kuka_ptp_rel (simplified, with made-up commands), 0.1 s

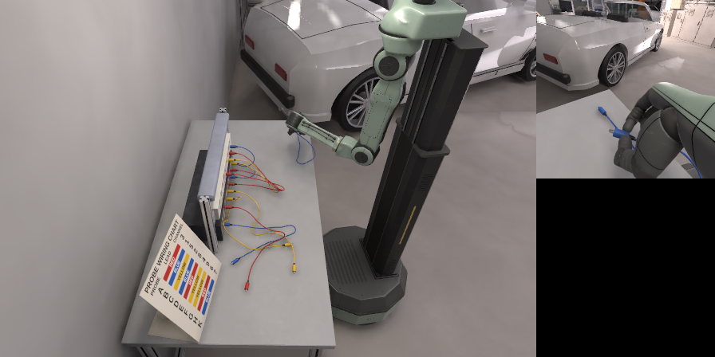R joints 39 -2 104 -45 -89 117, 323 -409 905, 26 -44 -86, -87 -49 -1, 0, tips 22 41 129, 25 67 132, 8 54 75, -14 52 67. Torso joints 750. Base. Camera 651 1068 1977, -9 -72 -68, -99 13 -1

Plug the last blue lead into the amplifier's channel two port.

PTP_REL {A1 -3.36, A2 -1.25, A3 1.81, A4 -0.22, A5 -1.55, A6 0.51}
GRIP(0.3)
